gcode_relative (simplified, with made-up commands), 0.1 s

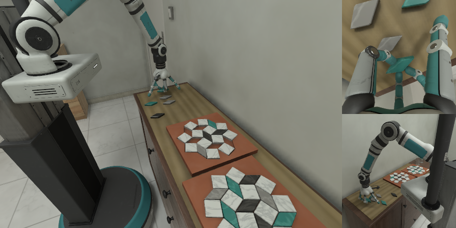R 449 362 845, 0 0 -100, -33 94 0, 29, tips 0 -23 133, 102 -33 138, 13 18 133, -13 18 133, -100 -32 139. Base. Camera 486 -600 1315, 0 82 -57, 100 -4 -6

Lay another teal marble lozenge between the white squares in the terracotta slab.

G91 G1 X8.7 Y-20.1 Z5.2 A0.0 B0.0 C0.0 S14.3
